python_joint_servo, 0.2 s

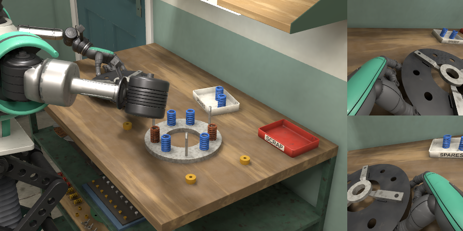R joints 92 45 -114 121 7 -39 146, 472 23 19, 9 74 -67, 99 -13 -2, 54, tips 11 -1 124, 13 91 125, 6 43 68, -10 41 61, -21 40 55. L joints 25 72 -33 101 117 -35 2, 499 240 19, -9 -73 -68, -99 12 0, 63, tips 16 6 124, 16 -100 125, 6 -44 74, -10 -40 66, -21 -39 60. Torso joints 238. Base. Camera -244 -1310 796, 48 73 -48, 84 -55 0
right.servo_j([1.599, 0.789, -1.989, 2.107, 0.123, -0.685, 2.556])
right.gripper.move(0.054)
right.move_thumb(0.011, -0.001, 0.124)
right.move_index(0.013, 0.091, 0.125)
right.move_middle(0.006, 0.043, 0.068)
right.move_ring(-0.010, 0.041, 0.061)
right.move_little(-0.021, 0.040, 0.055)
left.servo_j([0.437, 1.253, -0.581, 1.762, 2.043, -0.618, 0.037])
left.gripper.move(0.063)
left.move_thumb(0.016, 0.006, 0.124)
left.move_index(0.016, -0.100, 0.125)
left.move_middle(0.006, -0.044, 0.074)
left.move_ring(-0.010, -0.040, 0.066)
left.move_little(-0.021, -0.039, 0.060)
torso.move(0.238)
base.move(0.000, 0.000, 0.000)

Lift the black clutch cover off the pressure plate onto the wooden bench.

right.servo_j([1.607, 0.796, -1.998, 2.098, 0.129, -0.648, 2.533])
right.gripper.move(0.056)
right.move_thumb(0.011, -0.002, 0.124)
right.move_index(0.013, 0.093, 0.126)
right.move_middle(0.006, 0.044, 0.069)
right.move_ring(-0.010, 0.041, 0.062)
right.move_little(-0.021, 0.040, 0.056)
left.servo_j([0.408, 1.260, -0.576, 1.769, 2.054, -0.581, 0.035])
left.gripper.move(0.074)
left.move_thumb(0.022, 0.015, 0.122)
left.move_index(0.016, -0.107, 0.123)
left.move_ring(-0.010, -0.041, 0.066)
left.move_little(-0.021, -0.039, 0.059)
